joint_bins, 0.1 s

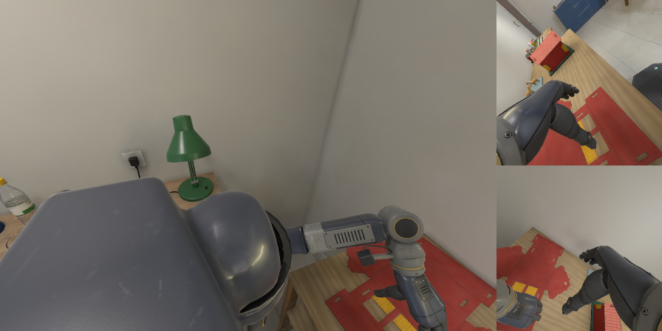R joints -8 104 -72 62 59 -98 63, 553 101 1252, 0 0 -100, 100 0 0, 96, tips 15 -12 123, 21 106 124, 4 106 125, -13 107 122, -28 104 102. L joints 45 44 -58 91 74 -95 -60, 449 141 979, 0 0 -100, 0 100 0, 96, tips 15 12 123, 21 -106 124, 4 -106 125, -13 -107 122, -28 -104 102. Torso joints 662. Base. Head 72 35. Camera 63 89 1540, 25 78 -58, 95 -31 0

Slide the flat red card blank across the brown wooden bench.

128 128 128 128 128 128 128 255 128 128 128 128 128 128 128 128 128 128 128 128 128 128 128 128 128 128 128 128 128 128 255 128 128 128 128 128 128 128 128 128 128 128 128 128 128 128 128 133 140 130 128 128
